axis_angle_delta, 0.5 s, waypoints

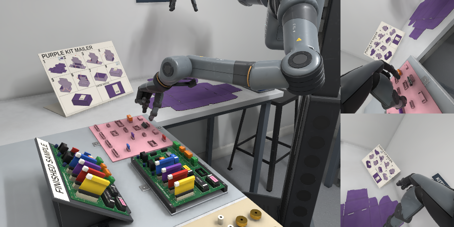R 508 -196 1239, 0 0 -100, 100 0 0, 96, tips 17 -13 122, 29 106 123, 6 107 125, -18 107 121. L 500 349 931, 25 17 -95, -75 66 -8, 30, tips 17 -14 124, 26 -78 125, 6 -44 75, -13 -40 67. Base. Camera 159 1225 1342, 26 -88 -41, -96 -28 0

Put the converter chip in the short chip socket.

right position: 0.0 0.0 0.0
left position: 1.9 -2.8 -3.0; rotation: 0.47 -0.49 0.74 8.2; gripper: 2.5; thumb: 0.0 -0.3 0.0; index: 0.0 0.5 0.0; middle: 0.0 0.0 0.0; ring: 0.0 0.0 0.0
base: 0.0 0.0 0.0
